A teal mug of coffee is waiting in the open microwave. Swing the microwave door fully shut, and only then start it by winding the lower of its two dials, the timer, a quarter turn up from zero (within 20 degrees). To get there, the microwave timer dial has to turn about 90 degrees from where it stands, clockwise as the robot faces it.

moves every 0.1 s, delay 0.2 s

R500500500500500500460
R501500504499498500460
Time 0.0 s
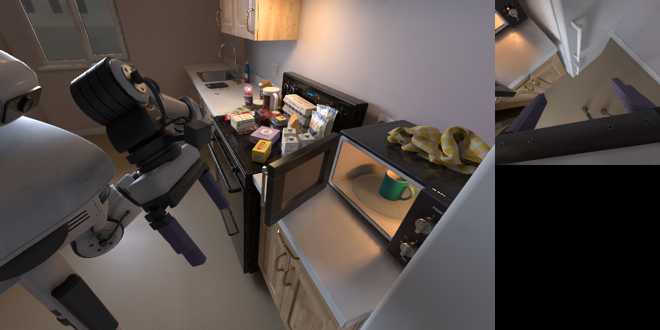C534 R486571308550584479481487403110e463569396

R503501510499496500460
R507502520498492499460
R510504529497488499460
R513504539495484498460e469505530
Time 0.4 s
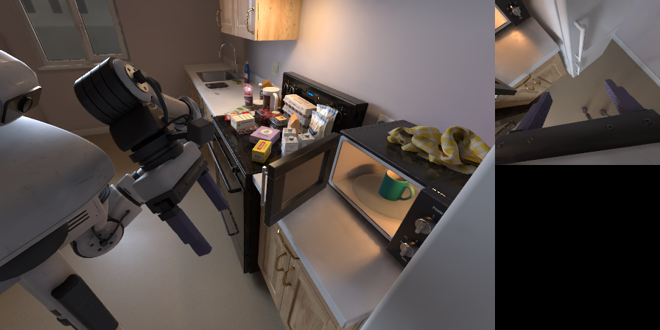C534 R488571312551584481486486402075e461570399

R516504546495482498460e464507533
R518504551495481498460e467512531
R519504553495481498468e463512529
R520503556495482498500e458509527
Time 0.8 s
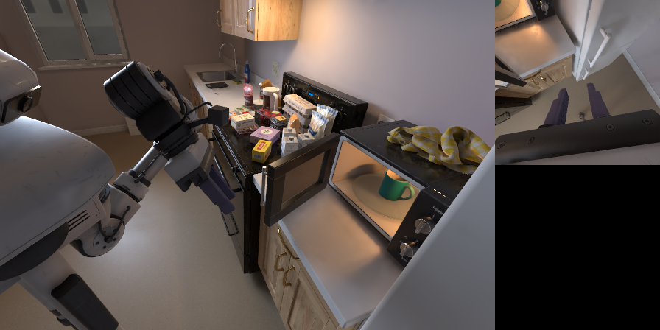C534 R495573332558581489512478403011e449574411

R520502557495483498500e463512523
R520502557496485498500e473517519
R521504556497487499500e470510515
R520504556498488500500e468504512
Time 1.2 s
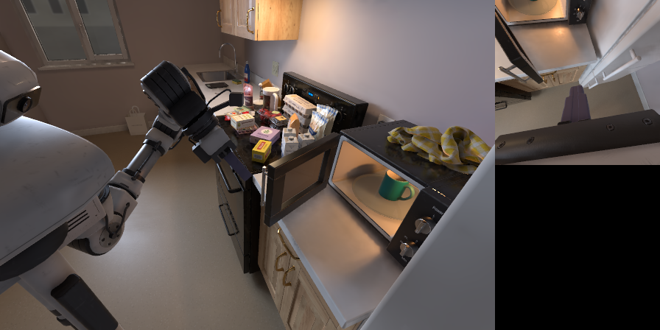C534 R502574352561579496531472409000e435579421

R520504556499489500500
R521506555500490500500
R522509555501492501500
R520513554502493502500e494512505
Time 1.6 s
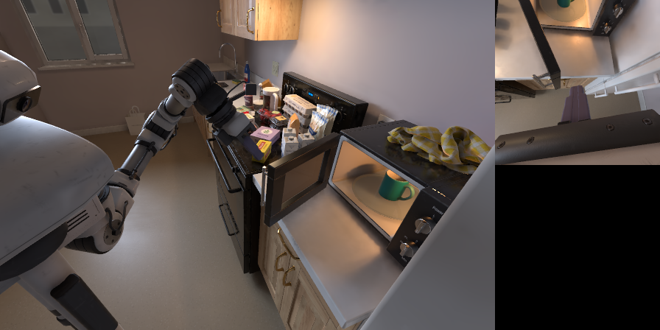C534 R511577377561579505546470416000e425582425

R520517552503494503500e497514505
R520525548503496504500
R519532544504497505500
R515538535505499505500
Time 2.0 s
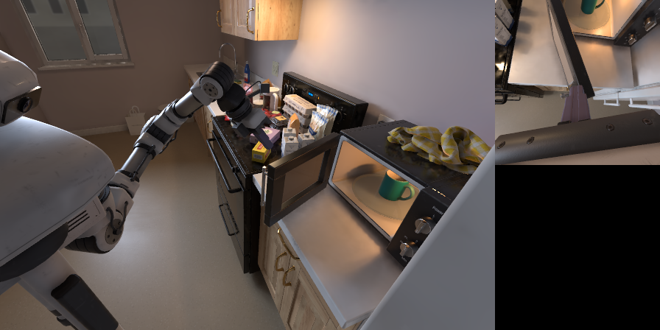C534 R519585397556582511553475419000e423588427

R511539525505500505500
R508533515503500504500
R505524508
R502513503
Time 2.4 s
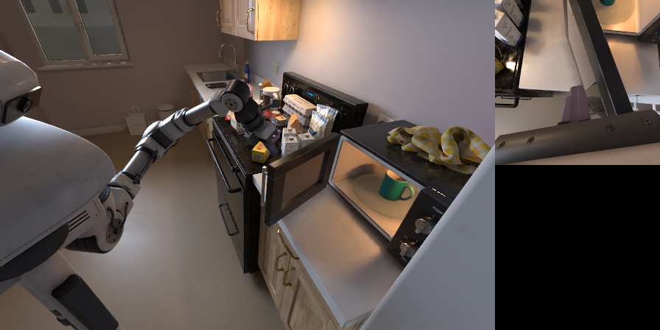C534 R523598407551585516555483418000e422593429

hold
R500501500
hold
hold
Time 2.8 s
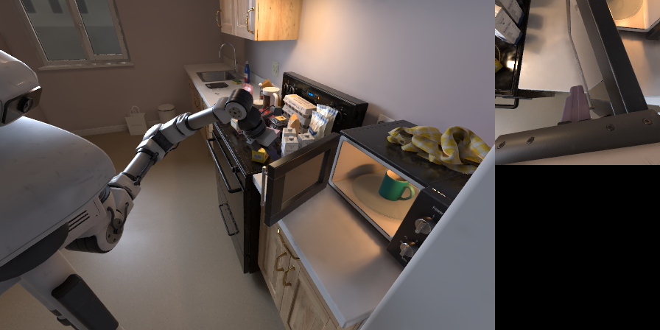C534 R524602407551585516555483418000e422595429

R502500497501502498500
R503499493502504497500
R505500490502506495500
R507500489502507494500e501512502
R508501488502507493500
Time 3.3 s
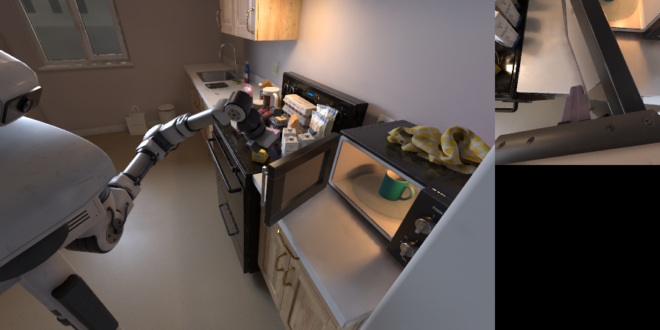C534 R525601405555582515550483415000e422596430

R508500488502507493500
R507500488502507493500
R507500489502507493500
R508500488502507493500
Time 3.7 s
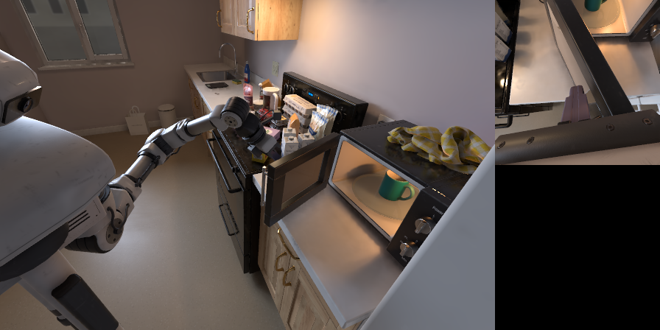C534 R528602400563576512540481410000e422601430

R510501488502507493500
R512500486503508492500
R514500484504509491500
R517501481505510489500
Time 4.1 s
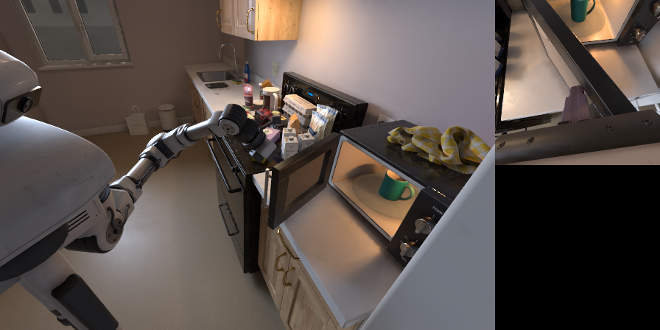C534 R532602396572569508529480406000e422605431

R520501479505510487500
R524500478505511486500
R528500478506512485500
R532500478506512485500
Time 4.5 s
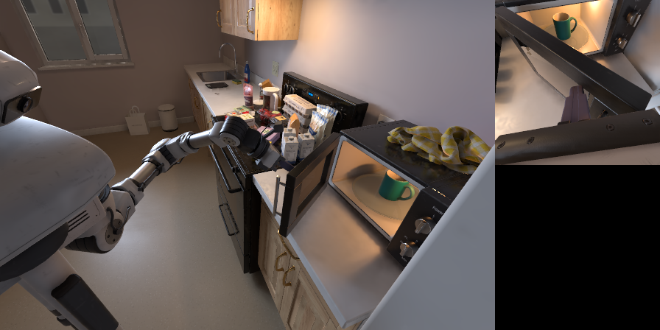C534 R542602387584554500510484402000e425612430

R535500478506511484500
R539500480505510484500
R544500481505511484500
R549500484504511484500
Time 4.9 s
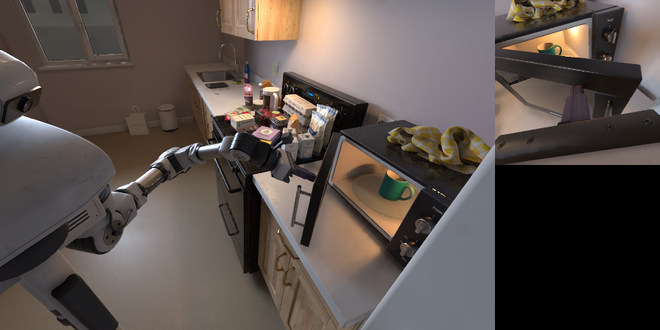C534 R554602379592537491494492401000e433621428

R552500486503511484500
R554500491502510485500
R553500495501510486500
R549500500499509489500
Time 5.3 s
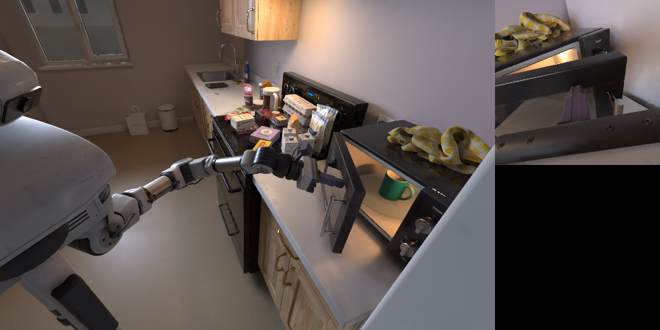C534 R577602373596516476476500403000e445628422

R542500503498508491500e522485490
R535499506497506493500e518480492
R529498508497504495500
R523498508497503497500
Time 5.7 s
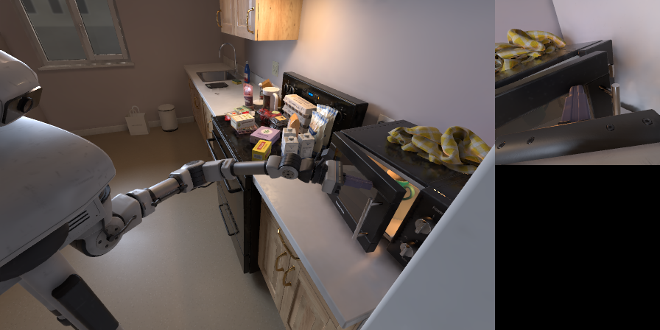C534 R594602373594504466465501406000e454624417

R518499506498503498500
R514500505
R512500504
R513499505
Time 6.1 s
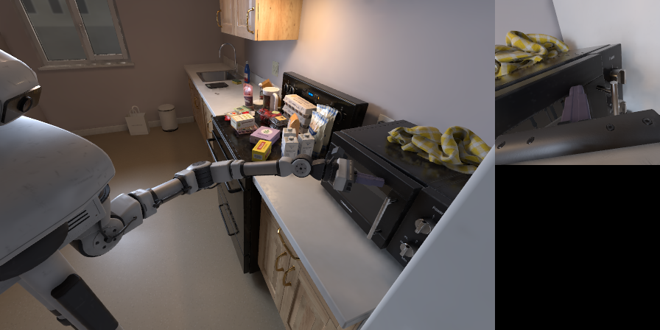C534 R600602375592501462462500408000e460625413

R515500505
R513500505
hold
R501501499500500500510
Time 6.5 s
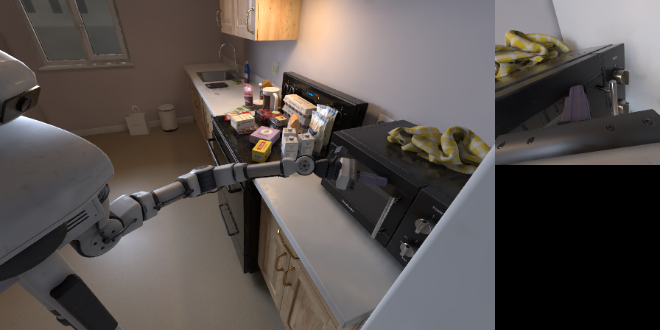C534 R601602376592501461461500408000e462626411

R501501499500500500505
hold
R502500500
hold
